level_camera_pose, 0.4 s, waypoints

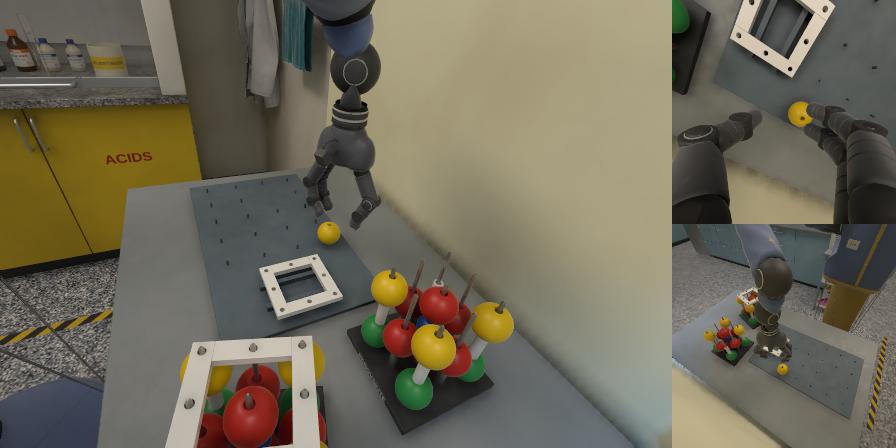R 37 349 524, 0 100 -1, -80 0 60, 56, tips 0 -40 176, 15 38 178, -15 39 178. Base. Camera 471, 5 59 81, 100 -9 0
R509587381500600499420500560056t500500500i500500500m500500500 B500500500

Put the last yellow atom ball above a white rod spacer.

R506593390500600500422500563056t500501500m500499500
